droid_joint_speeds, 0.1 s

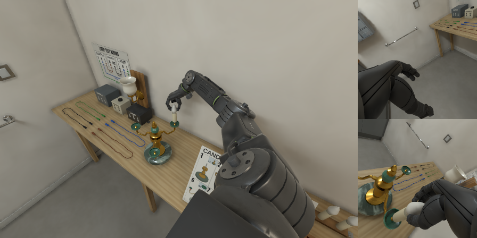R joints 37 62 -18 52 88 -70 -53, 521 -572 1091, -2 0 -100, 91 40 -1, 24, tips 13 20 104, 20 56 105, 5 57 105, -8 35 47, -18 35 42. L joints 3 96 -32 132 45 -31 71, 403 300 1098, 0 -27 -96, -100 -1 0, 65, tips 13 -1 104, 20 -78 106, 5 -78 105, -8 -34 55, -18 -33 50. Torso joints 916. Base. Head -53 41. Camera 104 -68 1594, 45 -60 -66, -79 -61 0

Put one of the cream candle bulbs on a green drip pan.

[-0.02, -0.05, 0.00, -0.05, -0.01, 0.04, -0.05, 0.89, 0.000, 0.000, 0.000, 0.000, 0.000, 0.000, 0.000, 0.000, 0.000, 0.000, 0.000, 0.000, 0.000, 0.000, 0.000, 0.00, 0.00, 0.00, 0.00, 0.00, 0.00, 0.00, 0.19, 0.000, 0.000, 0.000, 0.000, 0.000, 0.000, 0.000, 0.000, 0.000, 0.000, 0.000, 0.000, 0.000, 0.000, 0.000, 0.000, 0.000, 0.000, 0.00, 0.00, 0.00]
